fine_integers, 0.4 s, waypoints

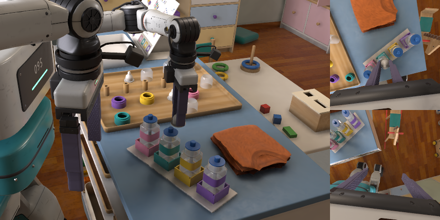R 302 -219 324, 0 0 -100, 0 -100 0, 128. L 465 168 176, 1 1 -100, 30 -95 -1, 30. Base. Camera 452 -757 760, -2 85 -52, 100 6 5
30169,-21869,32387,-31414,1,-25,12800,46499,16781,17568,-30933,-4802,-160,2989,0,0,0

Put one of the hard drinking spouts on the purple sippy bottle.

30137,-21882,32290,-31400,5,-9,12800,52029,3989,16580,-31035,-4950,53,1995,-32,3,-1
